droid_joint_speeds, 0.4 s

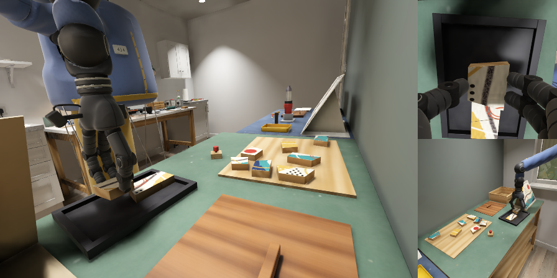R joints 114 73 -133 118 -69 -4 -35, 573 -518 74, 1 0 -100, -98 22 -1, 52, tips 0 -38 176, 15 37 178, -15 36 178. Torso joints 730. Camera 929 -769 242, -43 87 -25, 90 42 -7

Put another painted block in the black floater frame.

[-0.11, 0.04, 0.12, -0.03, -0.04, -0.01, -0.06, 0.76, 0.000, 0.000, 0.000, 0.000, 0.000, 0.000, 0.000, 0.000, 0.000, 0.001]
